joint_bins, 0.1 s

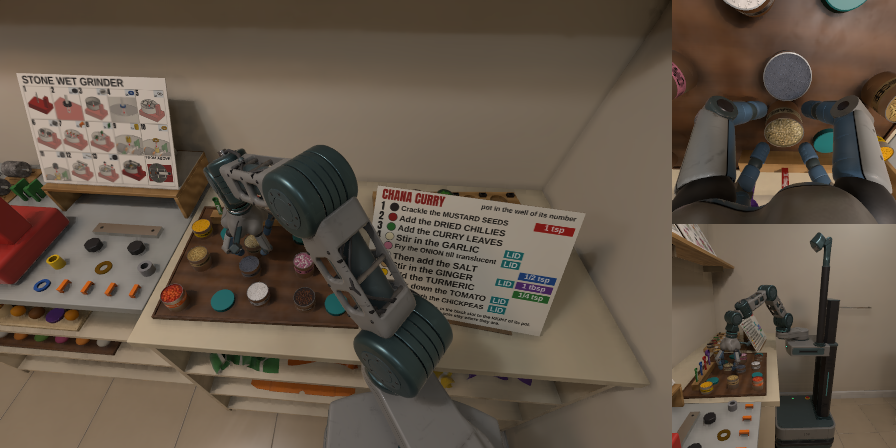R joints -31 -22 35 87 9 50 -6, 520 441 918, 16 4 -99, 62 78 13, 68, tips 0 -43 158, 44 0 158, 0 44 158, -43 0 158. Torso joints 595. Base. Head 5 48. Camera 19 170 1566, 67 6 -74, 9 -100 0

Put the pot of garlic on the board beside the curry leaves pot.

128 128 129 128 128 128 128 107 128 128 128 128 128 128 128 128 128 128 128 128 128 128 128 128 128 128
